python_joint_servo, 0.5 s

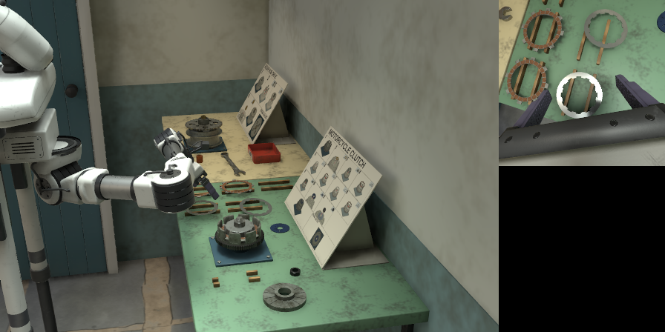R joints 42 96 -85 136 66 -78 -108, 644 204 85, 49 24 -84, 44 -90 0, 110. Torso joints 614. Base. Camera 483 -1480 848, 17 91 -38, 98 -18 -1
arm.servo_j([0.727, 1.675, -1.490, 2.379, 1.158, -1.353, -1.879])
arm.gripper.move(0.110)
torso.move(0.614)
base.move(0.000, 0.000, 0.000)

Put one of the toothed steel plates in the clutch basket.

arm.servo_j([0.682, 1.634, -1.576, 2.370, 1.080, -1.321, -1.884])
